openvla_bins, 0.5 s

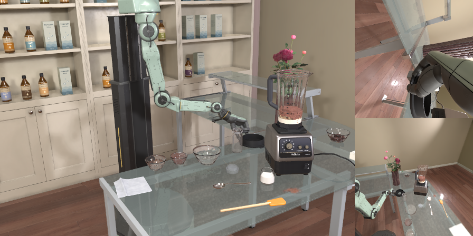R 419 124 2153, 34 91 -24, 88 -21 44, 15, tips 20 32 149, 21 80 150, 8 53 85, -13 48 76. Camera 778, -4 -95 -29

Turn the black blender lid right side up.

130 97 113 139 127 137 0 128 129 128 128 127 128 128 128 124 128 129 125
